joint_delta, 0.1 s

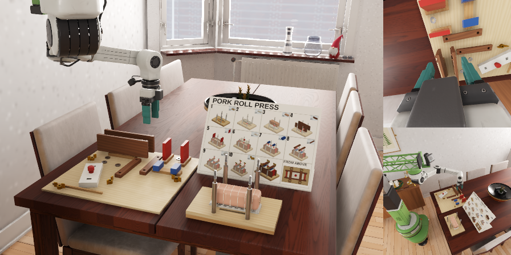R joints -63 77 99 75 -80 -78 59, 832 193 183, 0 0 -100, -96 -28 0, 68. Torso joints 520. Base. Camera -343 -820 694, 77 54 -33, 58 -82 2

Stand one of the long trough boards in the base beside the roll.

R441502509499496508558500
